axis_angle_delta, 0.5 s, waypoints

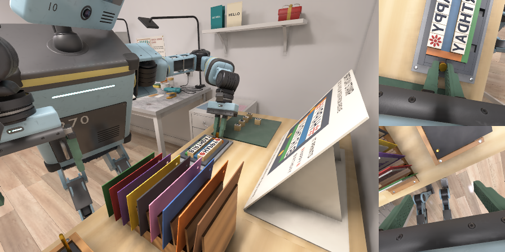R 406 -159 162, -1 0 -100, 0 -100 0, 110. L 370 370 38, 12 -40 -91, -97 -23 -3, 13. Base. Camera 785 -124 366, -70 59 -41, 67 74 -7

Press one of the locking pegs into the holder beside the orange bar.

right position: 0.0 0.1 0.0; rotation: -0.79 0.60 0.12 0.1
left position: 0.0 0.0 -1.4; rotation: 0.47 0.86 0.20 0.4; gripper: 0.0
base: 0.0 0.0 0.0
